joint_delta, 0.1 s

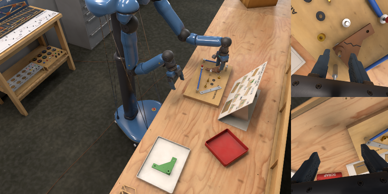R joints 0 -7 140 0 -112 18, 411 -215 169, 35 0 -93, 28 95 10, 94. L joints -7 36 67 0 -104 49, 638 145 97, 0 0 -100, -67 74 0, 44. Torso joints 838. Base. Camera 689 -1324 1286, -29 61 -74, 92 39 -3

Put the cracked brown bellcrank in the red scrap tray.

L500496479500526499500
